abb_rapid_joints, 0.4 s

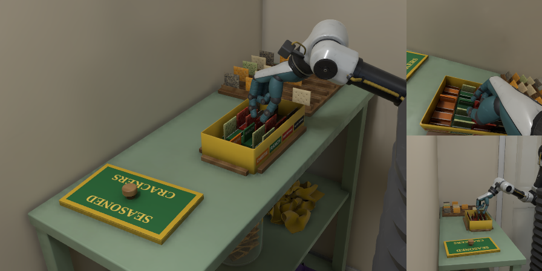R joints -8 18 124 6 -72 46, 423 -290 89, 20 26 -94, 87 -50 5, 5, tips 16 33 124, 16 61 126, 6 43 73, -10 40 64, -22 39 59. Torso joints 428. Base. Camera 186 629 589, 33 -80 -50, -93 -35 -5
MoveAbsJ [-7.8,17.8,123.6,6.2,-72.5,45.6], vmax, fine, tool0;
g_MoveTo 4.8;
Set_thumb [15.6,32.7,124.4];
Set_index [15.9,61.4,125.7];
Set_middle [6.5,43.5,73.4];
Set_ring [-10.0,40.0,63.7];
Set_little [-21.6,39.1,58.8];
Set_torso [427.9];
Set_base [0.0,0.0,0.0];

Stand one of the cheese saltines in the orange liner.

MoveAbsJ [-0.1,19.8,115.0,-7.7,-80.1,68.4], vmax, fine, tool0;
g_MoveTo 4.6;
Set_thumb [15.5,32.8,124.4];
Set_index [15.8,61.7,125.2];
Set_middle [6.5,43.5,74.4];
Set_ring [-10.0,40.0,65.1];
Set_little [-21.5,39.0,59.9];
Set_base [0.0,0.1,0.0];
